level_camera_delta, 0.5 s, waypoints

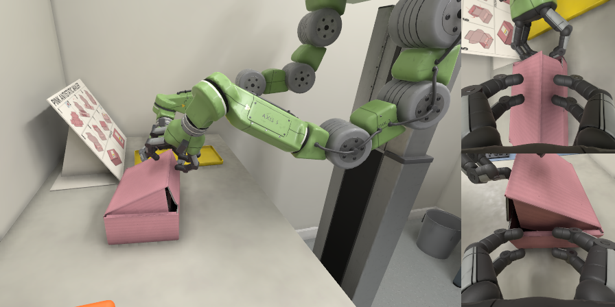R -182 349 670, 13 61 -78, -99 0 -17, 41, tips 18 -29 131, 18 28 130, -18 29 131, -18 -29 130. L -150 279 602, -50 76 42, 86 48 15, 42, tips 19 29 131, 18 -29 131, -18 -29 131, -18 30 131. Base. Camera 410, 3 39 92, 100 -7 0

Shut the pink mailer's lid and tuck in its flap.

R503509500501499499513t500493503i500506502m500500500r500500500 L488517497505500475499t500500500i500500500m500499500r500498501 B500500500
